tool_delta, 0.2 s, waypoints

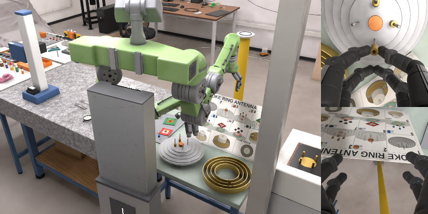R 353 795 1579, 0 100 0, -88 0 47, 100, tips 18 -58 146, 18 58 147, -18 58 147, -18 -58 147. L 146 1001 1424, 0 100 0, -19 0 98, 8, tips 18 11 147, 18 -13 147, -18 -7 146, -18 5 146. Base. Camera 1139, -1 50 86, 100 2 0

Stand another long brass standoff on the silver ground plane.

R500500500500500500501t500500501i500500500m500500500r500500500 L500500517500500500492t500495498i500509497m500505498r500495497 B500500500
